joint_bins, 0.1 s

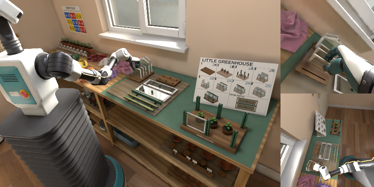R joints 46 5 52 -18 -60 33, 680 -337 868, 7 -5 -100, 85 -52 9, 13, tips 15 33 124, 24 61 125, 6 60 125, -10 40 66, -22 39 59. Torso joints 354. Base. Camera -613 -725 1555, 78 23 -58, 19 -97 -13

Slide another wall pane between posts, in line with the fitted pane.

128 128 128 128 128 128 13 128 130 128 128 126 128 128 126 128 128 128 128 128 128 128 128 128 128 128
